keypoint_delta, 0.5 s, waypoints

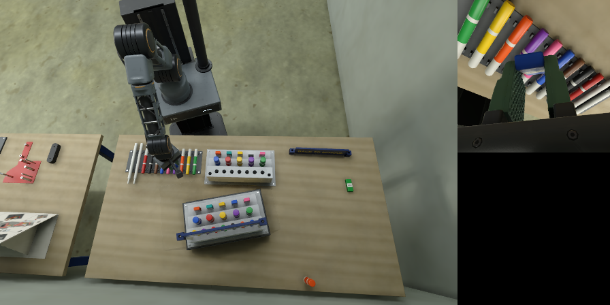R -307 942 334, -4 100 -4, -68 -5 -73, 23. Base. Camera 1934, -6 92 38, 100 6 0

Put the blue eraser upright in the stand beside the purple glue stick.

R639481612563468394586475437 B500500500
